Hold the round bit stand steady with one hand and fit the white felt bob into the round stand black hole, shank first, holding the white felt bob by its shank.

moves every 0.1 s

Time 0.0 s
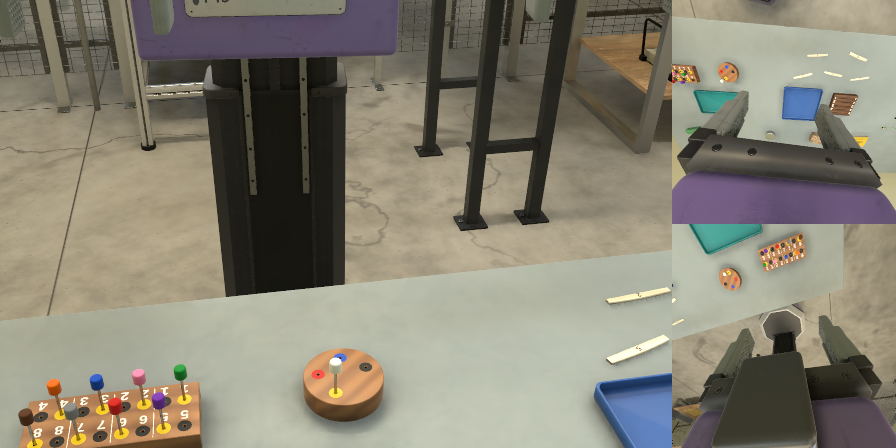C534 R456545380500600500400500496094e422488457 L550545388500600500600500504094e577496468

L500500500500500500460
R503504499498497499500 L496504498501497501460
R510511498495494497500 L490510494503492502460
R517519496492489495500 L483519490506486504460
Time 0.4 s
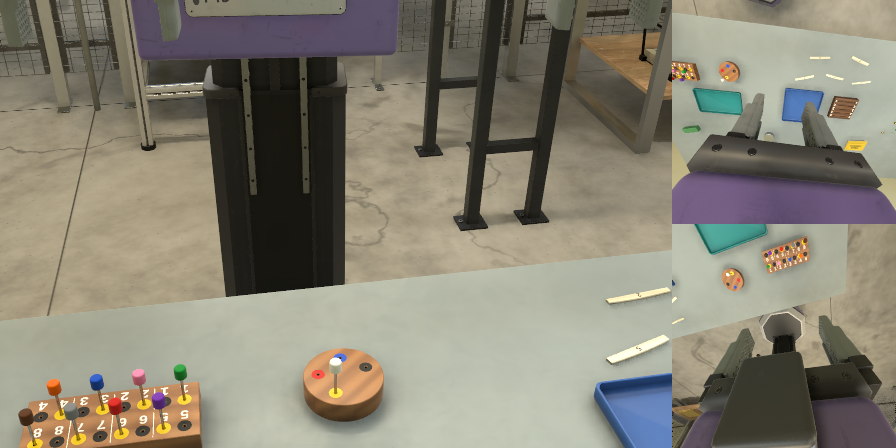C534 R458547380502600497400502491094e422487457 L548548387498600502600501510040e575496466

R523526495490487494500 L477525485507482506460
R526532494488485493500 L473531482508480506485
R529535494487484493500 L471534481508479506500
R529537494487484492500 L470536481508479507500
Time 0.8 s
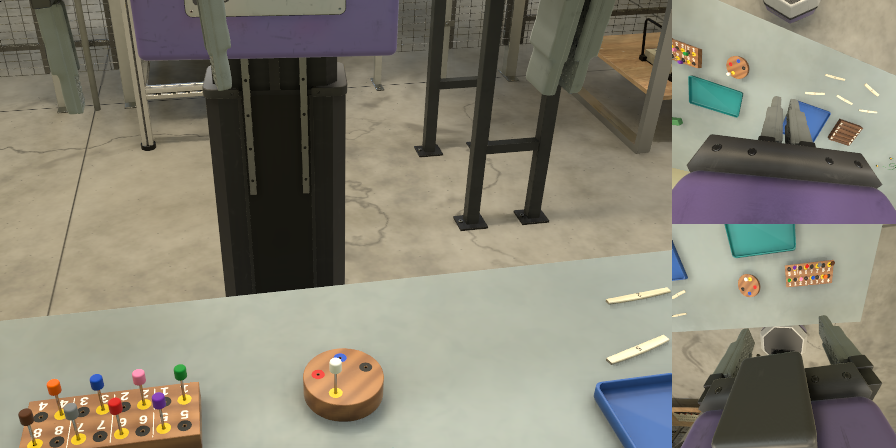C534 R466557378510598486403506475094e421487458 L540557382491599510595505531011e568499457

R529537495488484492500 L470537481507479507500
R528538495488484492500 L471538481507480507500e486522473
R528539495487484492500 L472539482507480506500e488525473
R527539495487484492500 L472539482508479507500e488527475
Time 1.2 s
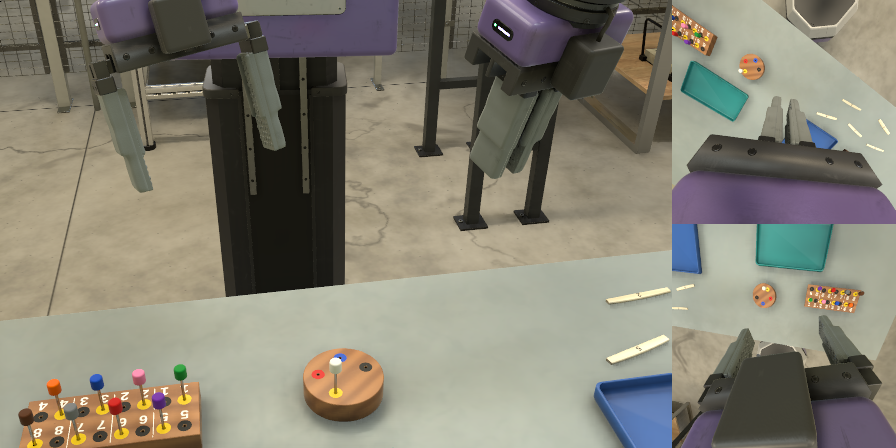C534 R477572375524593473412509453094e420489455 L529572375479596517582508557011e562506447

R526539496487484492500 L473539482508479507500
R525540496488484493500 L473540483507479507500
R524540497488485493500 L474541483507479507500
R524541497488485492500 L475542483507479507500
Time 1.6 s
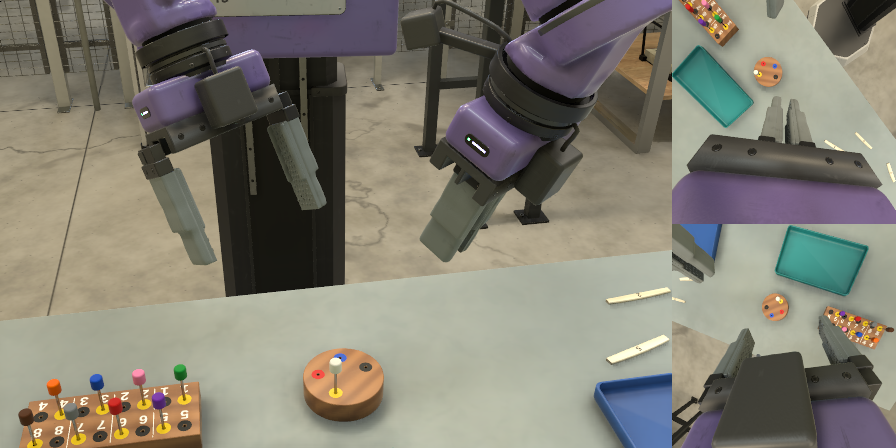C534 R485584374536587467422508438094e419494448 L520584369469593519567508574011e557516439

R523541497487484492500 L477542483508479506500
R521540497487484492500 L478541485508479506500
R519537498487484492500 L479538486507479506500
R516530499489486493500 L483532488506481506500
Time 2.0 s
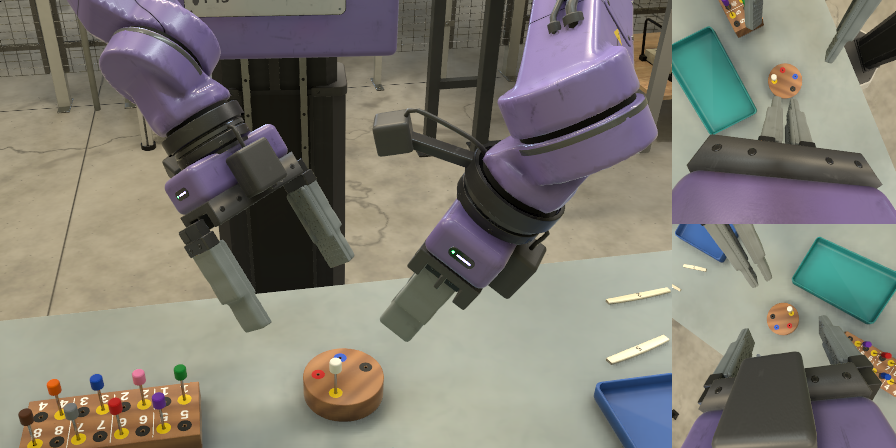C534 R493598373550578462436504423094e417504439 L512598364457588519546503589011e552528433

R513523499490488493500 L487525491506483506500
R508515499493491495500 L492516494504488504500
hold
hold
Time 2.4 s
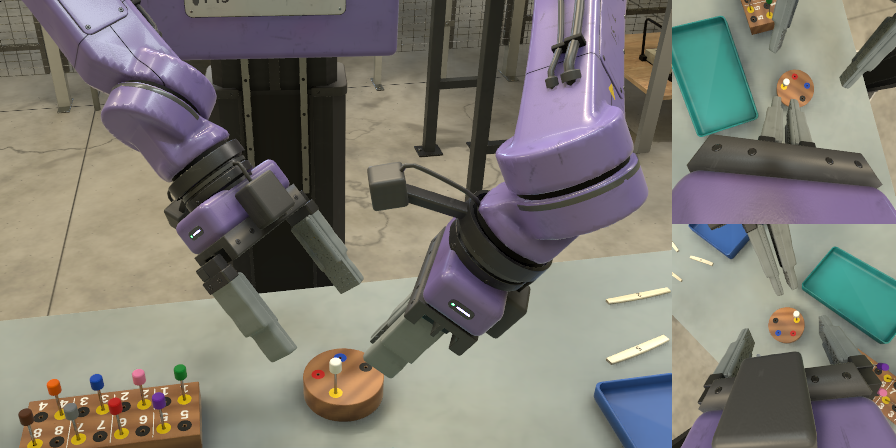C534 R496605372559571462446500416094e413512433 L508605361450585517531500595011e551534431

hold
hold
R501502500 L500501500
R505510497 L498504500
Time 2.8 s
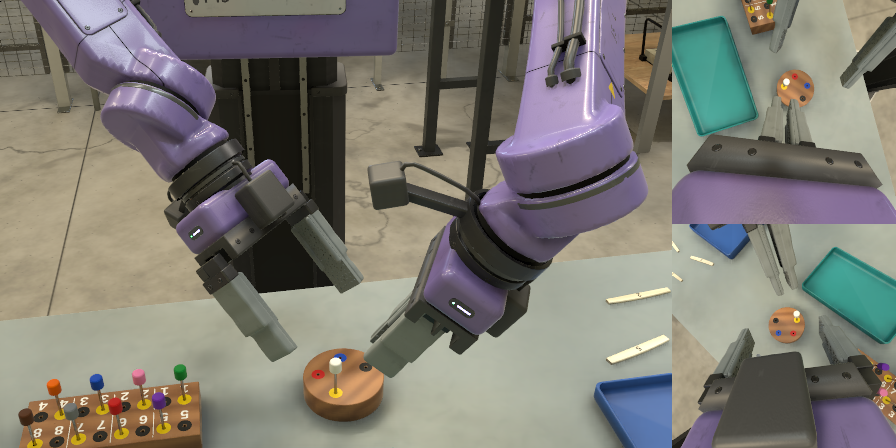C534 R497605372560571462446500416094e413512433 L508606361450585516530500595011e551533431

R509520495 L496509501
R511529493 L494513502
R510534493 L493516503
R506531495 L492516503
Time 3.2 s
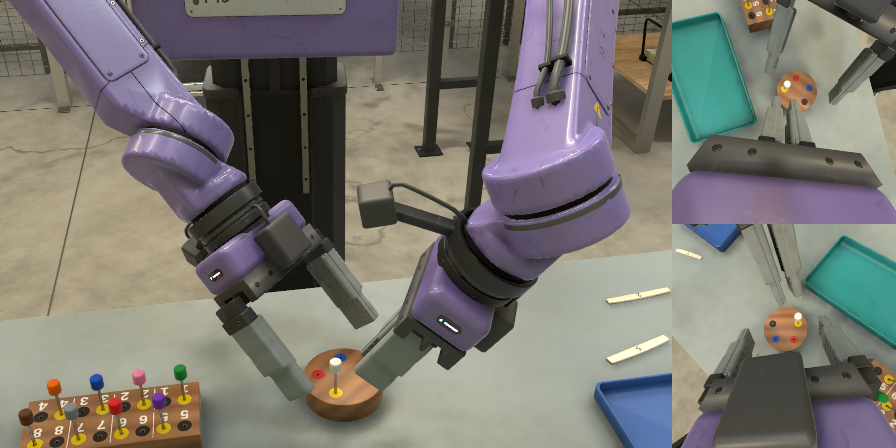C534 R500615370560571462446500416094e417519430 L506610362450585516530500595011e551535431

R503524498 L492515503
R501513500 L493512502
L495509502
hold
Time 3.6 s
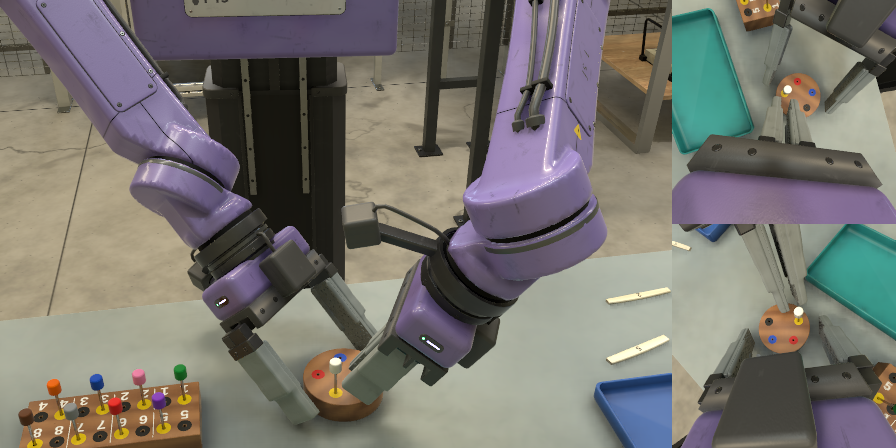C534 R501620370560571462446500416094e419524428 L504614363450585516531500595011e549537430

L499502500
hold
R500499500499500500472
hold
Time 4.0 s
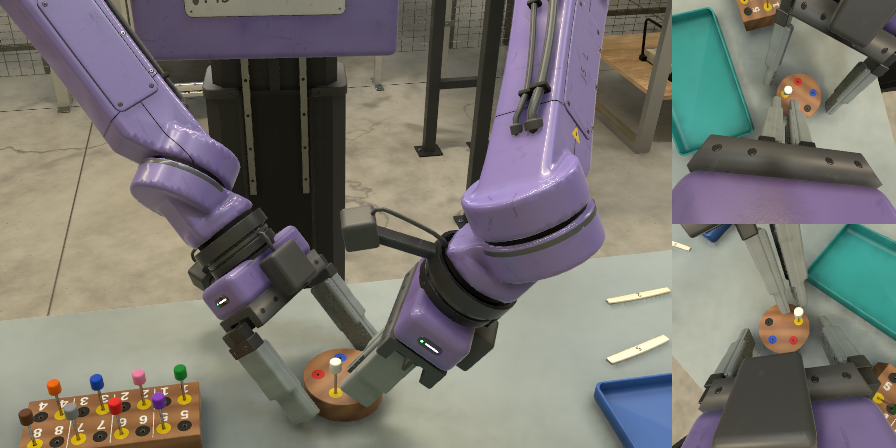C534 R501620370560571462446500416077e419524428 L504615363450585516530500595011e549537430

hold
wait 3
L497502501
L495504502
L494505503
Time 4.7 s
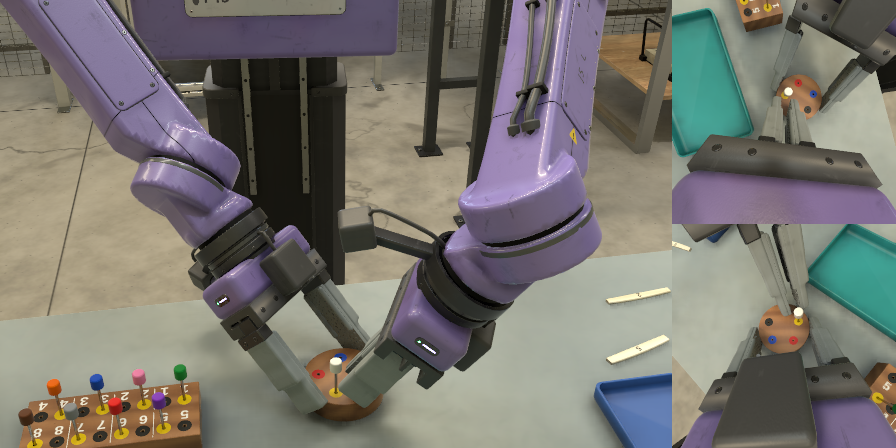C534 R501620370560570462446500416069e419523428 L503615363450585516530500595011e549537430

L495504502
hold
hold
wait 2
L499499500
